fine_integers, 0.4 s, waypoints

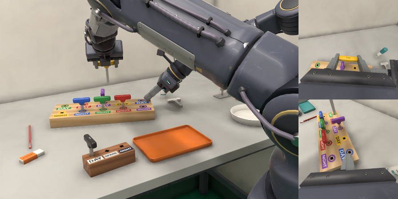R 728 51 50, 47 57 -67, 77 -64 0, 0. L 790 174 177, 72 -32 -61, -40 -91 0, 55. Camera -109 545 387, 81 -48 -34, -52 -85 -3
72784,5058,5043,-23450,-11052,-10422,0,79048,17435,17683,26125,-5516,12772,5533

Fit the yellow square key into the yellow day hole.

72652,5064,4453,-23505,-11101,-10271,0,78004,12805,13057,26118,-5523,12754,4548
